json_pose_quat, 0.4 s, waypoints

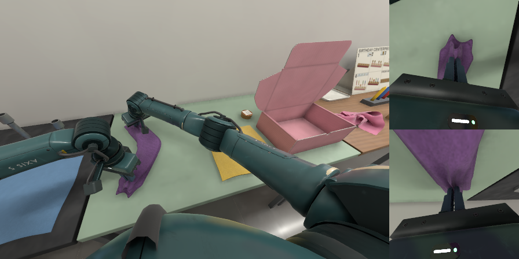R 664 118 835, 52 30 -80, -50 86 -1, 4. L 375 125 834, 5 -3 -100, 48 88 -1, 4. Base. Head -16 42. Camera 110 -23 1239, 72 -20 -67, -27 -96 0
{"right": {"position": [0.664, 0.118, 0.835], "rotation": [0.304, -0.250, 0.916, 0.078], "gripper": 0.004}, "left": {"position": [0.375, 0.125, 0.834], "rotation": [0.030, 0.246, 0.969, -0.011], "gripper": 0.004}, "base": [0.000, 0.000, 0.000], "head": [-0.279, 0.732]}

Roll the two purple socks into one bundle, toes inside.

{"right": {"position": [0.663, 0.124, 0.825], "rotation": [0.305, -0.250, 0.916, 0.079], "gripper": 0.036}, "left": {"position": [0.375, 0.131, 0.822], "rotation": [0.029, 0.246, 0.969, -0.010], "gripper": 0.036}}
